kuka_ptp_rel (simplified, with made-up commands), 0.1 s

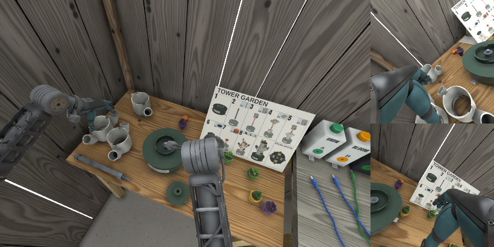R joints 13 14 -34 118 -3 -91 37, 480 -84 251, 0 0 -100, 100 0 0, 96, tips 15 -12 123, 21 106 124, 4 106 125, -13 107 122. L joints -18 18 14 125 23 -73 -1, 419 358 203, 0 0 -100, -100 0 0, 96, tips 15 12 123, 21 -106 124, 4 -106 125, -13 -107 122. Torso joints 491. Base. Camera 202 -142 779, 54 28 -79, 52 -85 5

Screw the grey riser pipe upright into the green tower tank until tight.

R: PTP_REL {A1 -0.06, A2 0.05, A3 0.02, A4 0.08, A5 0.01, A6 -0.02, A7 -0.01}
L: PTP_REL {A1 -1.56, A2 -0.61, A3 0.11, A4 0.69, A5 -0.48, A6 0.89, A7 0.05}
L: SET_thumb({thumb_x 0.0, thumb_y -1.0, thumb_z 0.5})
L: SET_index({index_x 0.0, index_y 1.0, index_z 0.5})
L: SET_middle({middle_x 0.0, middle_y 1.0, middle_z 0.0})
L: SET_ring({ring_x 0.0, ring_y 1.0, ring_z 0.0})
